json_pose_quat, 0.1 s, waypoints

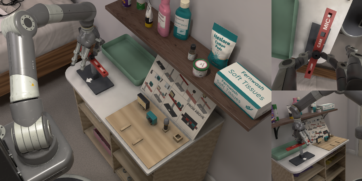R 520 444 185, 0 0 -100, -96 -27 0, 27, tips 0 -28 176, 30 99 175, 0 23 178, -30 105 172. Camera 8 -733 1371, 36 54 -76, 83 -56 0
{"arm": {"position": [0.520, 0.444, 0.185], "rotation": [0.001, -0.798, 0.602, 0.001], "gripper": 0.027, "thumb": [0.000, -0.028, 0.176], "index": [0.030, 0.099, 0.175], "middle": [0.000, 0.023, 0.178], "ring": [-0.030, 0.105, 0.172]}}

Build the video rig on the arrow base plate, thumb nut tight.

{"arm": {"position": [0.520, 0.445, 0.187], "rotation": [0.001, -0.845, 0.535, 0.002], "gripper": 0.032, "thumb": [0.000, -0.030, 0.176], "middle": [0.000, 0.026, 0.178], "ring": [-0.030, 0.106, 0.172]}}
